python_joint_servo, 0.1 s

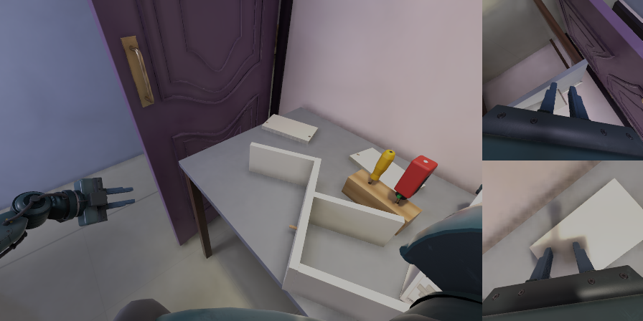R joints 49 88 -104 47 -74 36 62, 178 -833 33, -6 -41 -91, -99 15 0, 40. L joints 53 35 -69 66 -63 38 64, 606 116 74, 37 -76 -54, 77 -7 63, 23. Torso joints 404. Base. Head -22 42. Camera 106 -28 579, 69 -28 -67, -37 -93 0
right.servo_j([0.849, 1.537, -1.819, 0.825, -1.289, 0.634, 1.086])
right.gripper.move(0.040)
left.servo_j([0.927, 0.613, -1.202, 1.146, -1.105, 0.663, 1.112])
left.gripper.move(0.023)
torso.move(0.404)
base.move(0.000, 0.000, 0.000)
head.move(-0.382, 0.733)

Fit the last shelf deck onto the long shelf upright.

right.servo_j([0.803, 1.525, -1.839, 0.790, -1.165, 0.611, 1.000])
left.servo_j([0.932, 0.614, -1.209, 1.153, -1.112, 0.659, 1.125])
torso.move(0.403)
